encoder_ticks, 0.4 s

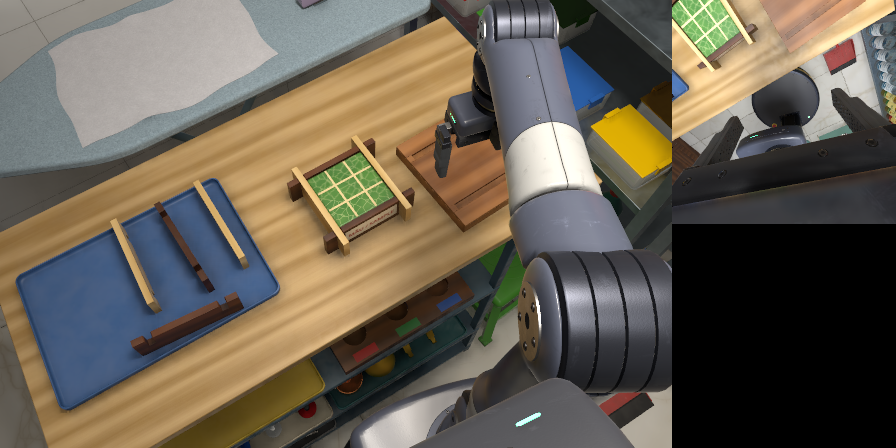R joints 17 9 86 0 85 -17, 402 -107 306, 0 0 -100, 0 -100 0, 110. Torso joints 511. Base. Camera -1 188 1009, 46 -9 -88, -29 -95 -5
2246,2148,3030,2048,3013,1850,110,511,0,0,2048

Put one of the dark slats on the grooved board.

2127,2166,3064,2046,2963,1942,56,511,0,0,2048
